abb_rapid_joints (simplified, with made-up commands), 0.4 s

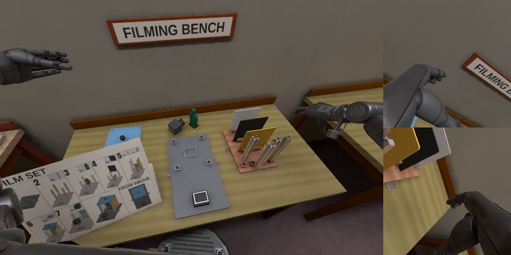R joints 46 63 -44 75 75 -46 -45, 567 -491 192, 28 -33 -90, 77 63 1, 96, tips 15 -12 123, 24 105 124, 6 106 125, -10 40 67, -21 39 60. L joints 23 48 29 120 64 -83 84, 455 385 496, 59 -73 -34, -74 -66 12, 96, tips 15 12 123, 21 -106 124, 4 -106 125, -13 -107 122, -28 -104 102. Torso joints 381. Base. Head 4 49. Camera 69 5 690, 65 5 -75, 7 -100 0
T_ROB_R: MoveAbsJ [45.8,62.9,-43.9,75.5,75.5,-46.0,-45.2], v10, fine, tool0;
T_ROB_R: g_MoveTo 96.0;
T_ROB_R: Set_thumb [15.1,-12.3,123.0];
T_ROB_R: Set_index [23.9,105.4,124.3];
T_ROB_R: Set_middle [6.1,106.3,125.3];
T_ROB_R: Set_ring [-9.9,40.4,66.6];
T_ROB_R: Set_little [-21.0,39.2,59.7];
T_ROB_L: MoveAbsJ [23.3,48.4,28.6,119.8,64.3,-82.7,83.6], v10, fine, tool0;
T_ROB_L: g_MoveTo 96.0;
T_ROB_L: Set_thumb [15.0,12.0,123.1];
T_ROB_L: Set_index [21.1,-105.6,124.2];
T_ROB_L: Set_middle [3.9,-106.2,125.3];
T_ROB_L: Set_ring [-12.6,-106.9,121.5];
T_ROB_L: Set_little [-28.2,-104.4,102.2];
Set_torso [380.8];
Set_base [0.0,0.0,0.0];
Set_head [4.0,48.9];

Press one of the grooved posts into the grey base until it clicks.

T_ROB_R: MoveAbsJ [45.9,63.1,-45.3,67.6,96.8,-55.2,-37.9], v150, fine, tool0;
T_ROB_R: Set_thumb [14.9,-12.0,123.1];
T_ROB_R: Set_index [23.5,105.5,124.3];
T_ROB_R: Set_middle [5.5,106.3,125.3];
T_ROB_R: Set_ring [-9.9,40.6,66.4];
T_ROB_R: Set_little [-20.8,39.2,59.8];
T_ROB_L: MoveAbsJ [23.2,48.3,28.7,119.9,64.2,-82.7,83.5], v10, fine, tool0;
Set_base [0.0,-0.1,0.0];
